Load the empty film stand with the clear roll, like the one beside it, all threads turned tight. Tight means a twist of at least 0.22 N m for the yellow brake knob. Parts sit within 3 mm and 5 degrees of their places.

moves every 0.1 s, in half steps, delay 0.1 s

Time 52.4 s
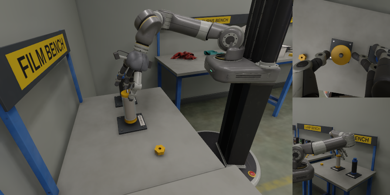C528 R476573401465593486463500593070t500452676i530604671m500546678r470604671e525508506

hold
R500494500i500511493r500511493
R500476500i500508494r500508494
R504458497i500506495r500506495
R513448490500496500500
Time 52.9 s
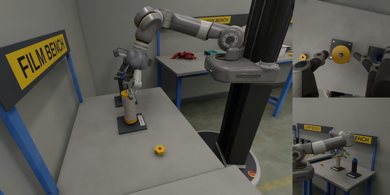C528 R476568401465593486463500593073t500451675i530621660m500547678r470621660e526505506

R525448476500492500500i500505496r500505496
R543456460502490500500e498476474
R555466444502488502500t500506500i500503497m500494500r500503497e491484463
R563486431500486502500t500501500m500499500
R562506427500484502500t500505500i500498502m500493500r500498502
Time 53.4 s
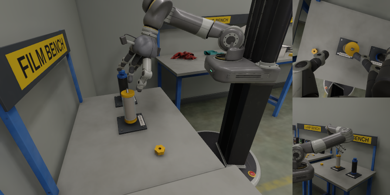C528 R488558389465592483454499589068t500453676i530624657m500545678r470624657e525499498

R558526427500484502500t500504500i500501500m500496500r500501500
R552540428500484500500t500505500m500495500
R545554431500482500500t500505500m500495500e476530445
R537566436500482502500t500505500e476538447
R530574441500482502500t500503500i500500499m500495500r500500499e477546453
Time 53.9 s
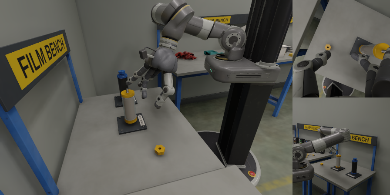C528 R502570369467592479440497580057t500458676i530624658m500538678r470624658e519504482

R523580446500484502500t500501500m500499500
R514586454498484500500t500503500i500501499m500496500r500501499
R509588460498484500500t500501500m500501500
R506590469498486502500t500501500i500503497m500501500r500503497
R505584475498488502500i500505496r500505496e491552477
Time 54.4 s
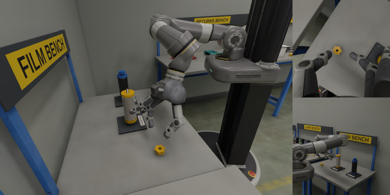C528 R506594357469592475429496570052t500461676i530621660m500536678r470621660e515516471

R502564488500492500500e493548491
R499542496500496500500e496530499
R498520500
Ri500502498r500502498
hold
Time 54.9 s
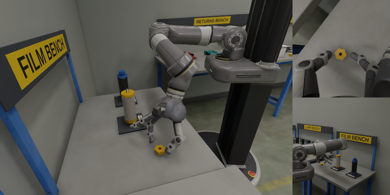C528 R506604355470592473426496568053t500461676i530623658m500537678r470623658e514523470

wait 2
R500512500
R500524500
R500528500
R502522502t500504500i500502498m500496500r500502498
R502512502t500512500m500488500
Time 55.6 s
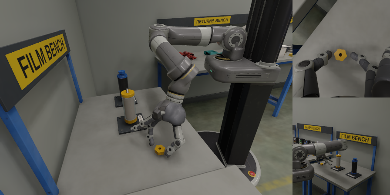C528 R506609355470592474426496568053t500461676i530623659m500537678r470623659e514526469

R500506500
Rt500508500m500494500
Ri500502498m500495499r500502498
Rt500506498i500499501m500490497r500499501
Rt500510497i500495504m500484495r500495504
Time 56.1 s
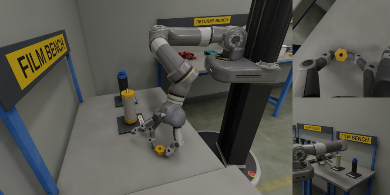C528 R507610355470592473426496568035t500469676i530621660m500527678r470621660e514526469

Ri500492506r500492506
R498502502t500511497i500491507m500485495r500491507
R498500502i500492506m500485495r500492506
R498484502i500492505r500492505
R501460504500502502500t500509497i500496503m500487496r500496503
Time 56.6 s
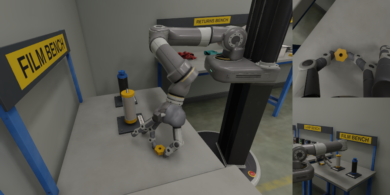C528 R506610355470592473426496568032t500470676i530611668m500526678r470611668e514526470

R502430514500506500500t500506499i500497502m500492498r500497502e504462516
R504410526500508500500t500505499i500497502m500494499r500497502e508450525
R503400534500508500500i500500499m500493498r500500499e512438531
R500400542500510500500t500507498i500501499m500491497r500500499e515440538
R493404549502512500500t500508498i500499501m500489497r500499501e518442544
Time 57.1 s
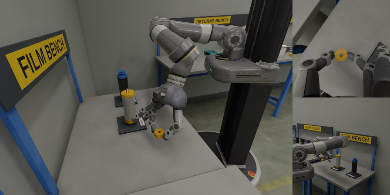C528 R507588361468591475431496572033t500470676i530606671m500527678r470606671e516512477

R484410557502512500500t500509498i500494503m500487496r500493504e521448550
R472418562500510500500t500510497i500495503m500486495r500493504
R461426568500512500500t500511497i500499500m500484495r500499500
R450440574502512500500i500498501r500499500
R440452575502510500500r500498501
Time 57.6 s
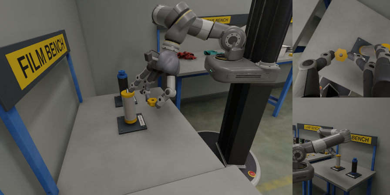C528 R499565378465591478439496579032t500470676i530603673m500526678r470602674e523500493

R430464575500510500500i500496502r500496502e522494557
R425474573500510500500t500507498m500489497r500496502e519500552
R429490567502510500500i500498501m500491498e516504542
R435498558502508500500t500505499m500494499
R455508539m500492498
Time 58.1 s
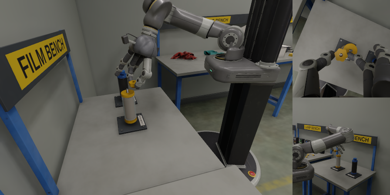C528 R480558397464592482447496584033t500470676i530599675m500527678r470597676e528500507

R475512522500502502500i500501499m500493498r500501499
R489508508
R498502502r500502499
Rr500502499
hold
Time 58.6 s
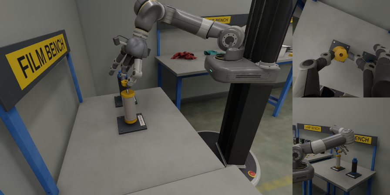C528 R475560402463591483448495585033t500470676i530599674m500527678r470599675e529501509

hold
R502504498
R503508495
R503510495
R504508497
